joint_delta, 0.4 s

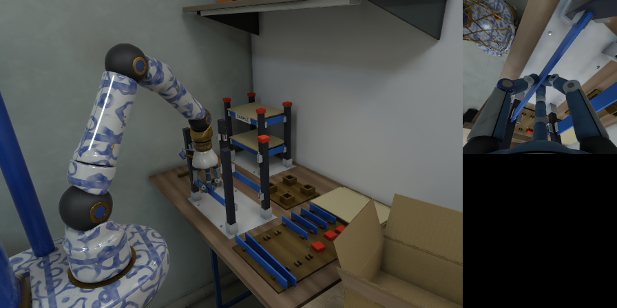R joints -22 26 3 110 -4 44 27, 454 178 96, 1 -2 -100, 100 1 1, 3, tips 0 -10 146, 7 6 146, -7 6 145. Torso joints 576. Base. Camera 23 -728 649, 47 79 -40, 84 -53 -7

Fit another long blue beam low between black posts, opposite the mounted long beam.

R500501500499500500499506t500496500i502501500m497502500
